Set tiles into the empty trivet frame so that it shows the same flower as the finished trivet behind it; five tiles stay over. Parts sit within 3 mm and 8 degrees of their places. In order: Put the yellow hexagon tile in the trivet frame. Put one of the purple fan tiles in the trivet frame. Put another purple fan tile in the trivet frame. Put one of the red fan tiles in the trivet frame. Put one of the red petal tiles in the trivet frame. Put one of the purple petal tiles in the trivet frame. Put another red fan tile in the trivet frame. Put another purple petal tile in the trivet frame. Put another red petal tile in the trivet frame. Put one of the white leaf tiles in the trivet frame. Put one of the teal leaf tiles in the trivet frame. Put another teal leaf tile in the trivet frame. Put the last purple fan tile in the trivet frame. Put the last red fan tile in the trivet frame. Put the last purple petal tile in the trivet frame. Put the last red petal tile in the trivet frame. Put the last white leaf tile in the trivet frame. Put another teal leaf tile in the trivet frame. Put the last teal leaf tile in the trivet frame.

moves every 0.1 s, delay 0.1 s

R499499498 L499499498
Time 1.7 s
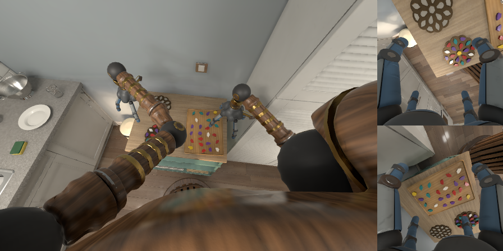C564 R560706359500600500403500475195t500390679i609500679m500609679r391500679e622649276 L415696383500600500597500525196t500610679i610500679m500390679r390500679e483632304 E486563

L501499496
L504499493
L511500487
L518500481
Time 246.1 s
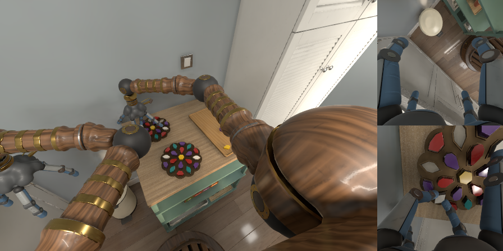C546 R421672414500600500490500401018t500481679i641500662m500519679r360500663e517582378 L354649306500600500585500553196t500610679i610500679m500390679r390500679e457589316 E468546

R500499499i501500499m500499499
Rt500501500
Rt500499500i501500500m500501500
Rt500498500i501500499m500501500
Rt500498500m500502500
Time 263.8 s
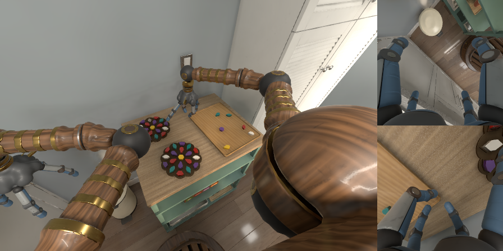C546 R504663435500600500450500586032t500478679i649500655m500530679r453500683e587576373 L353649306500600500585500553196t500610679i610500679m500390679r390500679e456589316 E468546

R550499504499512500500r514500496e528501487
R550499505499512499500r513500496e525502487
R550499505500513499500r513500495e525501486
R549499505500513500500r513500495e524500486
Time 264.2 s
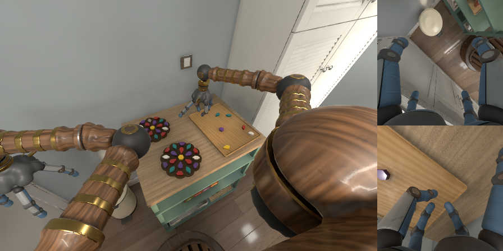C546 R526664438500600500467500595032t500478679i649500655m500530679r469500679e601576366 L353649306500600500585500553196t500610679i610500679m500390679r390500679e456589316 E468546

R550498505500512500500r513500494e522501486
R550498505500512499500r512500494e521502485
R550499505500513499500r512500493e519501486
R550500505500513500500r512500493e518502486
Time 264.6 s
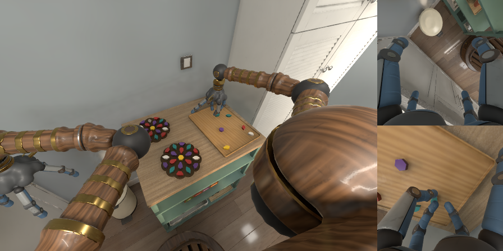C546 R548664440500600499486501599032t500478679i649500655m500530679r485500671e611576359 L353649306500600500585500553196t500610679i610500679m500390679r390500679e456589316 E468546

R550500505500512500500r511500493e517501486
R545502504500511499500r511500492e513502488
R537504503500509499500r511500492e508506492
R526503502500507499500r510500491e503504497
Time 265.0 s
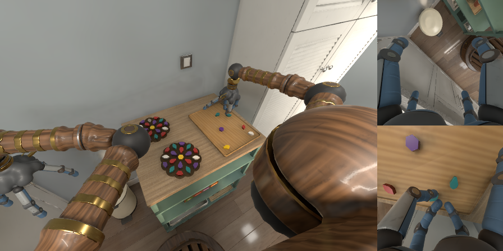C546 R567665443499600499503501600032t500478679i649500655m500530679r498500662e618576353 L353649307500600500585500553196t500610679i610500679m500390679r390500679e456589316 E468546

R513503500r510500491e501503498
R504500499501501500500r509500491e499502501
Rr509500490
Rr508500490
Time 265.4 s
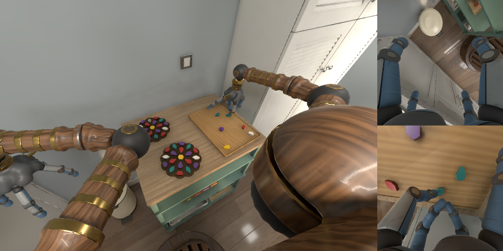C546 R571666443499600500506500600032t500478679i649500655m500530679r510500651e620577352 L353649306500600500585500553196t500610679i610500679m500390679r390500679e456589316 E468546

R500499499r508500490
Rr507500490
R499502497r507500489
R497508495r507500489
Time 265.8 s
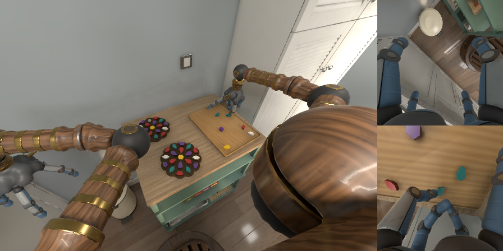C546 R571666443499600500506500600032t500478679i649500655m500530679r519500639e619577352 L353649306500600500585500553196t500610679i610500679m500390679r390500679e456589316 E468546

R497512495r506500489
R498512497r505500490
R499508498
R500504498
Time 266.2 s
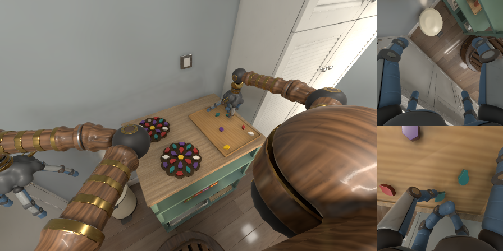C546 R570672442499600500506500600032t500478679i649500655m500530679r525500627e619580351 L353649306500600500585500553196t500610679i610500679m500390679r390500679e456589316 E468546

R500501498r500500499
hold
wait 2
Rm500494500
hold
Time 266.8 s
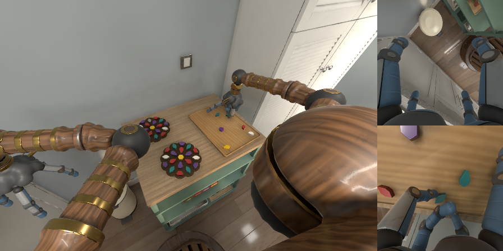C546 R570672442499600500506500600032t500478679i649500655m500530679r525500626e619581351 L353649306500600500585500553196t500610679i610500679m500390679r390500679e456589316 E468546

Rm500494500
Rm500494500
Rm500494500
Rm500494500
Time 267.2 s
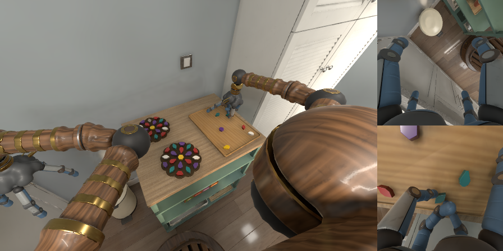C546 R570672442499600500506500600024t500478679i649500655m500522679r525500626e619581351 L353649306500600500585500553196t500610679i610500679m500390679r390500679e456589316 E468546

Rm500494499
Rm500495500
hold
Rm500496500
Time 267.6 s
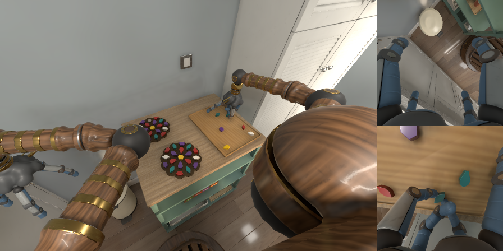C546 R570672442499600500506500600019t500478679i649500655m500517679r525500626e619581351 L353649306500600500585500553196t500610679i610500679m500390679r390500679e456589316 E468546

Rm500495499
Rm499494498
Rm499492497
Rm499492497
Rm500491497
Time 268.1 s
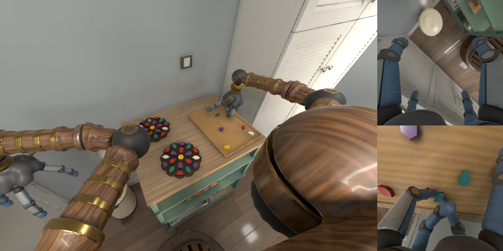C546 R570672442499600500506500600017t500477679i649500655m500514680r525500626e619581351 L353649306500600500585500553196t500610679i610500679m500390679r390500679e456589316 E468546

Rm500491496
Rm501491495
Rm501494496
hold
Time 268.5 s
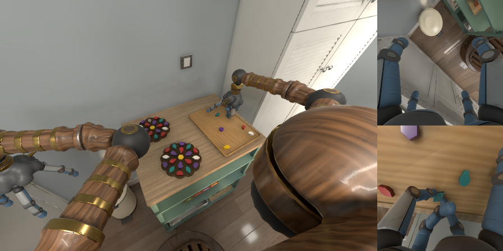C546 R570672442499600500506500600017t500475680i649500655m500512679r525500626e619580351 L353649307500600500585500553196t500610679i610500679m500390679r390500679e456589316 E468546

hold
hold
hold
R500492499
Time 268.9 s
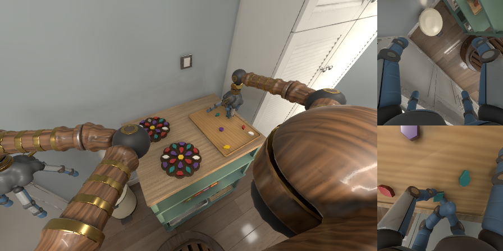C546 R570672442499600500506500600017t500475680i649500655m500512679r525500626e619581351 L353649307500600500585500553196t500610679i610500679m500390679r390500679e456589316 E468546

R499484499
R495481498500499500500e497490504
R489482497500496500500e495489506
R480486497500492499500
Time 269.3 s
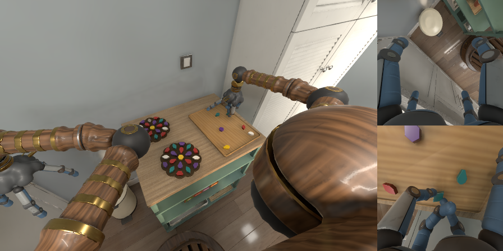C546 R569667442499600500505500600017t500475680i649500655m500512679r525500626e619576352 L353649306500600500585500553196t500610679i610500679m500390679r390500679e455589316 E468546

R472491497500488500500
R464495497500484500500
R459497496500482500500e479500518
R456498495500482500500e478498518
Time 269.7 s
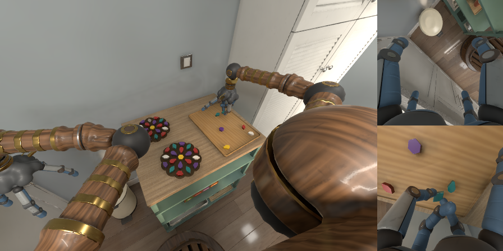C546 R556663441500600500484500599017t500475680i649500655m500512679r525500626e614575357 L353649307500600500585500553196t500610679i610500679m500390679r390500679e456589316 E468546

R456498495500482500500
R456498495500482500500
R457499495500482501500
R457499495500482501500e473502517
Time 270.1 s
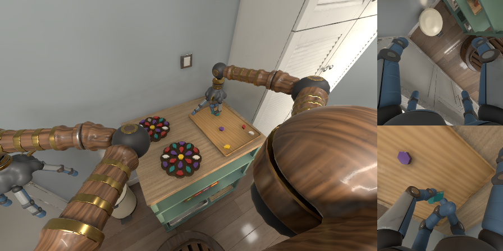C546 R537662440500600499458501591017t500475680i649500655m500512679r525500626e605575364 L353648306500600500585500553196t500610679i610500679m500390679r390500679e456588316 E468546

R457499496500482500500e471500517
R456498496501482500500e471501516
R457499495501482500500e471504515
R457498495500481500500e470503514
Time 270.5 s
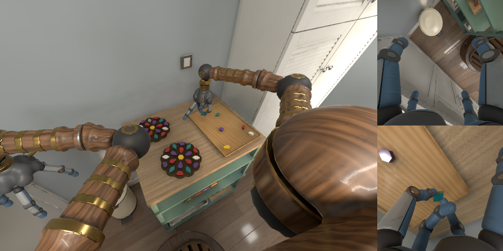C546 R518664438500600500435500576017t500475680i649500655m500512679r525500626e593575370 L353649306500600500585500553196t500610679i610500679m500390679r390500679e456589316 E468546

R457499495500481501500e467502515
R457498496500482501500
R457498496501482500500
R457499495501482500500
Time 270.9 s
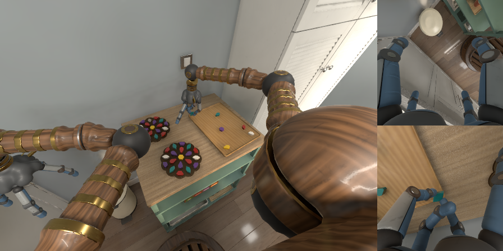C546 R499663437500600499416500554017t500475680i649500655m500512679r525500626e580576376 L353649306500600500585500553196t500610679i610500679m500390679r390500679e456589316 E468546

R457499495500482500500e462502511
R457499495500482500500e461501510
R456498495501482501500e461501509
R456498495501482501500
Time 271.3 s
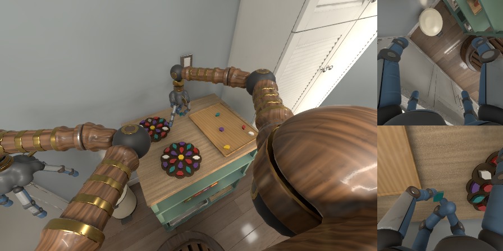C546 R480663436500600499404501528017t500475680i649500655m500512679r525500626e565576380 L354649306500600500585500553196t500610679i610500679m500390679r390500679e457589316 E468546

R457498495501482500500
R457499495500482500500
R457499495500482500500
R457500495501482500500e456502501
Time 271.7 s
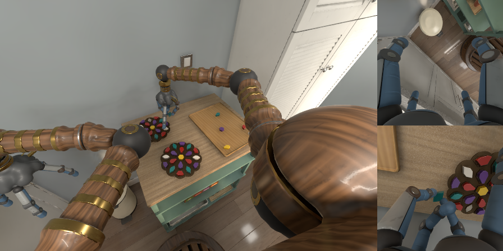C546 R461663434500600499400500501017t500475680i649500655m500512679r525500626e548577382 L354649306500600500585500553196t500610679i610500679m500390679r390500679e457589316 E468546

R457501495501481501500e454501500
R457503495501481501500
R459507495501483500500
R464507496501485500500
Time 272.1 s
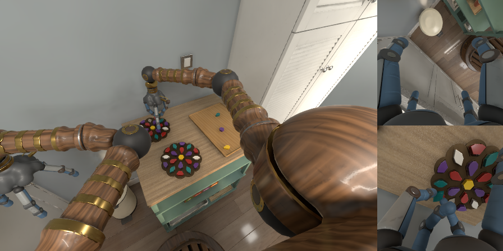C546 R443665433500600499404500472017t500475680i649500655m500512679r525500626e530579381 L354649306500600500585500553196t500610679i610500679m500390679r390500679e457589316 E468546

R472505496501488501500
R484502497501493501500
R493500498501497500500
hold
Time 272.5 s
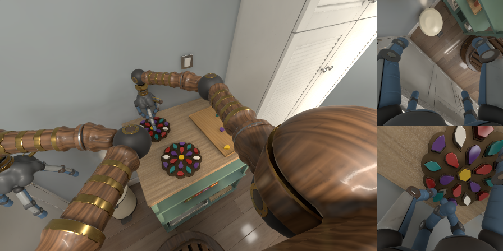C546 R433668432500600500409500458017t500475680i649500655m500512679r525500626e521581379 L354649306500600500585500553196t500610679i610500679m500390679r390500679e458589316 E468546

hold
hold
hold
R497502495500501500500
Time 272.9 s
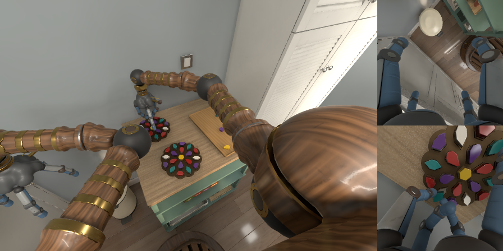C546 R432668432500600500409500458017t500475680i649500655m500512679r525500626e521581379 L354649306500600500585500553196t500610679i610500679m500390679r390500679e457589316 E468546

R496505492
R497506494500501500500
R499505498
R500504498e491501499
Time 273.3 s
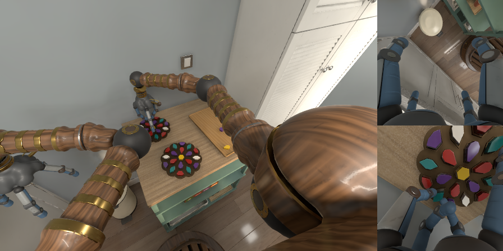C546 R431670431500600500409500459017t500475680i649500655m500512679r525500626e520582379 L354649306500600500585500553196t500610679i610500679m500390679r390500679e457589316 E468546

Re493500499
hold
hold
hold
R500500498500499500500
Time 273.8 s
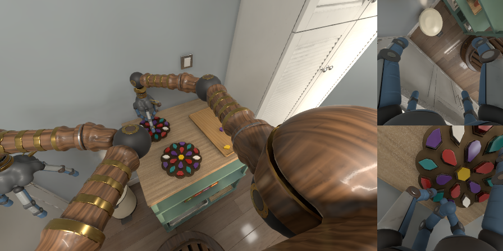C546 R431671431500600500409500459017t500475680i649500655m500512679r525500626e520581379 L354649306500600500585500553196t500610679i610500679m500390679r390500679e457589316 E468546

hold
R500501498
R500502499
hold
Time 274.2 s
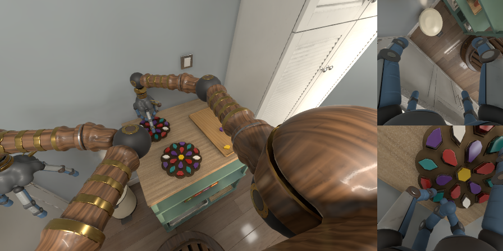C546 R431672431500600500409500458017t500475680i649500655m500512679r525500626e520582379 L354649306500600500585500553196t500610679i610500679m500390679r390500679e457589316 E468546

Rm499501500
hold
Rm499502500
Rt500493500m499501500
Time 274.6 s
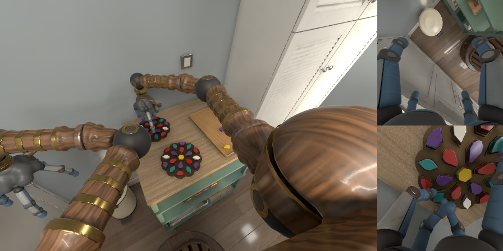C546 R431672431500600500409500458018t500476680i649500655m500514679r525500626e520582379 L354649306500600500585500553196t500610679i610500679m500390679r390500679e457589316 E468546

Rt500491499
Rt500492498m500499500
R500499498t500497500
Rt500501502
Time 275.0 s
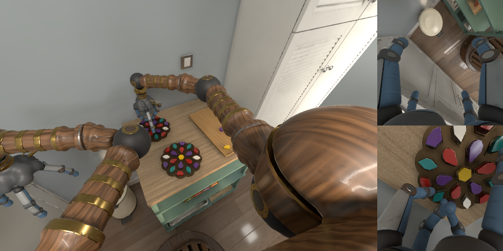C546 R431672431500600500409500458026t500468678i649500655m499513679r525500626e520582379 L354649306500600500585500553196t500610679i610500679m500390679r390500679e457589316 E468546

Rt500505503
Rt500507502
Rt500504501
Rt500500499m501501500
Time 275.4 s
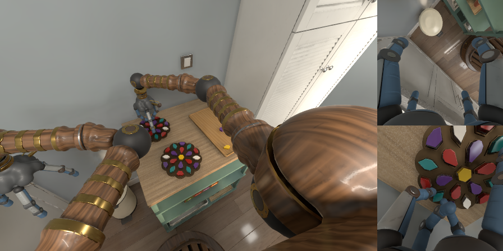C546 R431672431500600500409500458020t500474681i649500655m500513679r525500626e520582379 L354649306500600500585500553196t500610679i610500679m500390679r390500679e457589316 E468546

Rt500497497
Rt500494498
Rt500498499
Rt500501500
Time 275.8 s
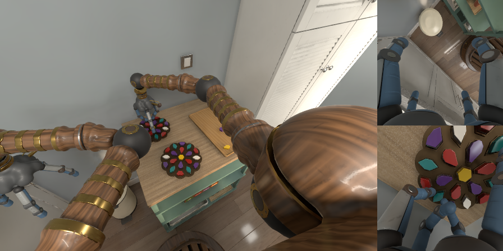C546 R431672431500600500409500458025t500470679i649500655m500514679r525500626e520582379 L354649306500600500585500553196t500610679i610500679m500390679r390500679e457589316 E468546

Rt500504501
R500498498t500502501
R500491498t500501500
R502484498
